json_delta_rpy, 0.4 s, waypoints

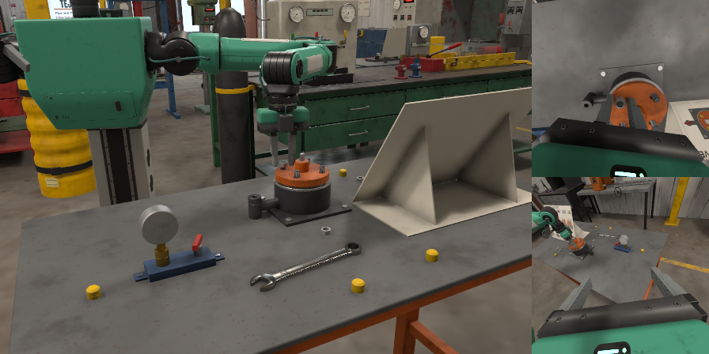R 445 -82 336, 47 70 -53, 82 -58 -4, 110. L 430 498 110, 2 0 -100, -7 100 0, 27. Base. Camera 1394 374 426, -94 8 -35, 9 100 -2

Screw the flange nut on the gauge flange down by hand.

{"right": {"position": {"x": -0.2, "y": 0.4, "z": 0.0}, "rotation": {"roll": -0.1, "pitch": 0.1, "yaw": 0.0}}, "left": {"position": {"x": -0.1, "y": 0.4, "z": 0.0}, "rotation": {"roll": -0.8, "pitch": 0.2, "yaw": 52.0}}, "base": {"forward": -0.1, "left": -0.2, "turn_left": 0.0}}
